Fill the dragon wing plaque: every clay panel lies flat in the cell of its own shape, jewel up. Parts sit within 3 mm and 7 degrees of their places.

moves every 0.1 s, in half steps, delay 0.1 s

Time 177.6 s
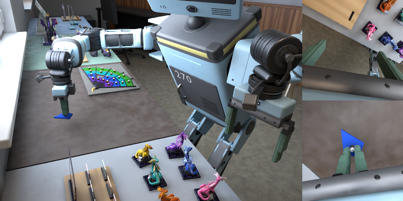C528 R421630476499600499499501600011e434576556 L560586365500600500440500580110e635540380

R514502639501540498500e530490629
R514500639501542498500
R514502639501542498500
R513500638501542498500
R511500637501540498500
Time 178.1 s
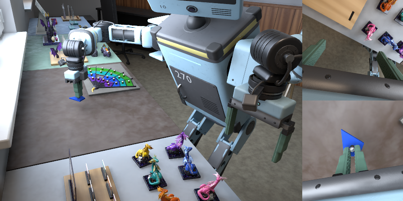C528 R424630515499600499537501593011e448574592 L560586365500600500440500580110e635540380

R511500637501540498500
R513500638501540498500
R512500635501542498500
R511500634500542500500
R511502637500540500500e607488561
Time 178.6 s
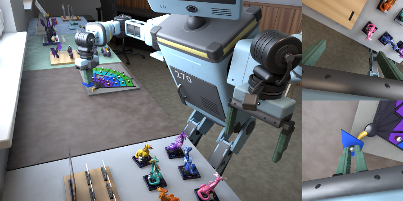C528 R428630553500600500570500571011e475570617 L560586365500600500440500580110e635540380

R512502635500540500500e604492549
R510502631500540500500e595494537
R508506617503534500500e576494526
R507512596503528500500e558496517
R505512566500520500500
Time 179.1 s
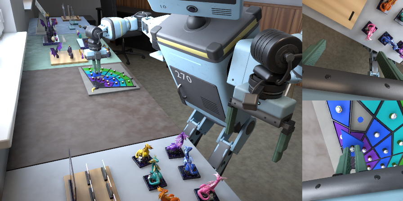C528 R431631587500600500591500542011e498568627 L560586365500600500440500580110e635540380

R502512540500512500500
R501512518
R499510504
R500506500
hold
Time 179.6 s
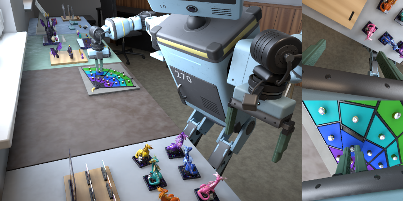C528 R431634595500600500594500535011e500568627 L560586365500600500440500580110e635540380

R501500498
hold
R500502500
R500510500
R502518501
R500520503
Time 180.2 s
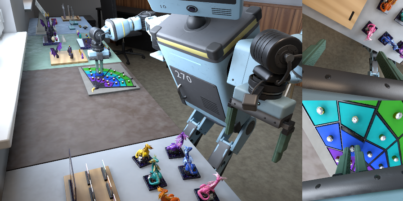C528 R432636595500600500594500535011e500568627 L560586365500600500440500580110e635540380

R500518500
R500514500
R500510500
hold
hold
hold
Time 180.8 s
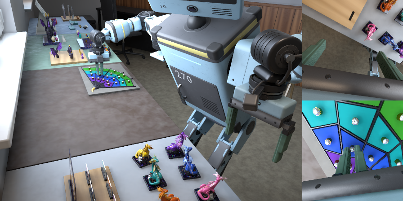C528 R432639596500600500594500535011e500567627 L560586365500600500440500580110e635540380

R499500502
hold
hold
hold
R501500498500500500512
hold
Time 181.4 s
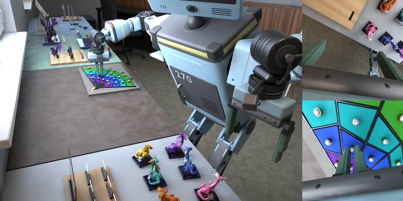C528 R431639596500600500594500535017e500567627 L560586365500600500440500580110e635540380

R500500500
hold
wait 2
R500480500
R501464498500498500500
R502468497
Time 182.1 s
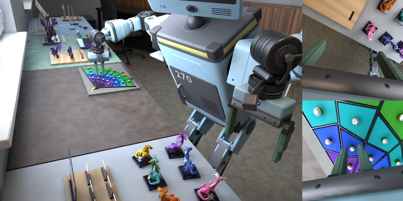C528 R431636596500600500594500535023e500567627 L560586365501600500440500580110e635540380

R502478494500500500537
R502474484
R507466468
R511456446e487504497
R519448426e476510495
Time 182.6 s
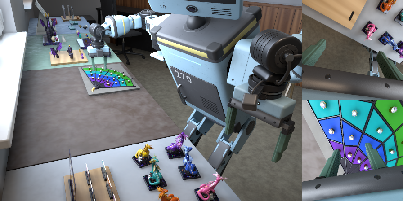C528 R433629592500600500593500536060e500566627 L560586365501600500440500580110e635540380

R522448409
R526450397
R531452387
R535454378500500497500
R540456369
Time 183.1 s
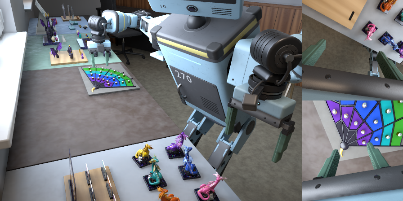C528 R439614566499600500593501536060e489567624 L560586365501600500440500580110e635540380

R543460362
R547466357
R547470360e366510382
R552472353e376484360
R557474347500500500500e396444343 Le500502500
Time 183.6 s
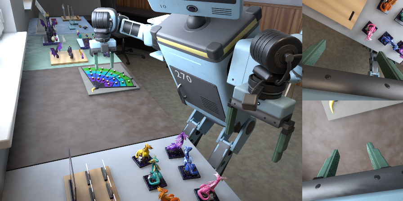C528 R452603524500600500593500536060e449568593 L560586365501600500440500580110e635539380

R554480357e427432346
R549486374e452448355
R539492404e473468387
R525498438498500499500
R512500469
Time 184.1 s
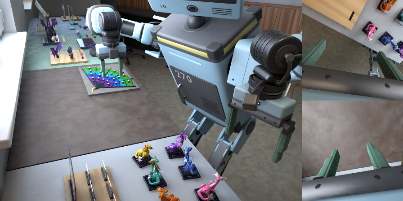C528 R465599490500600500593500536060e436556559 L560586365501600500440500580110e635540380

hold
hold
hold
hold
hold
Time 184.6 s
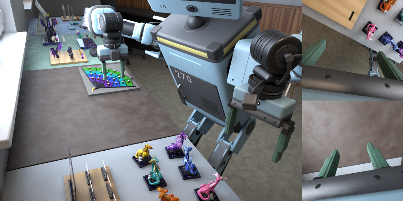C528 R466599488500600500593500536060e436556558 L560586365500600500440500580110e635540380

hold
hold
hold
hold
hold
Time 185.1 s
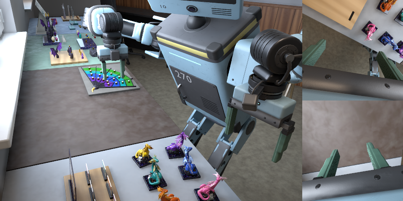C528 R466599488500600500593500536060e436556558 L560586365500600500440500580110e635540380

hold
hold
hold
hold
hold
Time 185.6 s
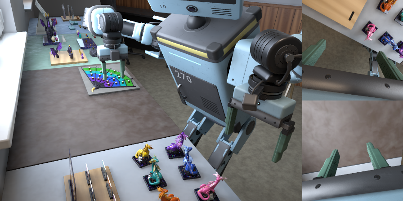C528 R466599488500600500593500536060e436556558 L560586365500600500440500580110e635540380

done
